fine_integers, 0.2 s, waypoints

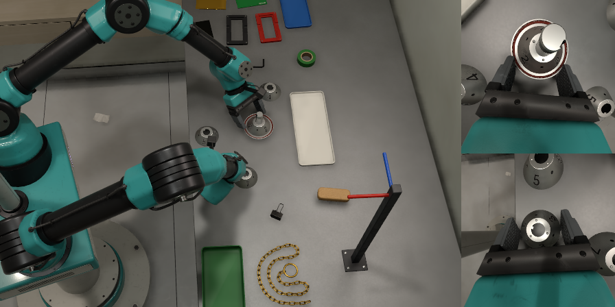R 539 -50 22, 11 73 -67, 99 -15 0, 73. L 723 60 24, 23 -58 -78, -93 -37 0, 75. Camera 329 -843 1581, 16 45 -88, 94 -34 0
53851,-5011,2213,-18736,-16142,-8274,7281,72250,5998,2425,22074,-14887,7634,7458

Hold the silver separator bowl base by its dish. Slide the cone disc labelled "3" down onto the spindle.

53921,-5205,1897,-17450,-15652,-8964,7043,72255,5737,1845,22093,-14933,7582,7268
